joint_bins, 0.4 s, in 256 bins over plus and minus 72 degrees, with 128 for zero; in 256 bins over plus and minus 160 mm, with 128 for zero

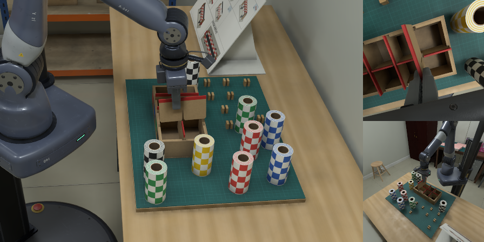R joints -36 22 100 1 53 -8, 379 238 1007, 6 6 -100, 70 -72 0, 2. Torso joints 528. Base. Camera 1031 -662 1861, -44 63 -63, 79 61 6

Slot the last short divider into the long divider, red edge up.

128 131 131 128 122 128 0 128 128 128 128
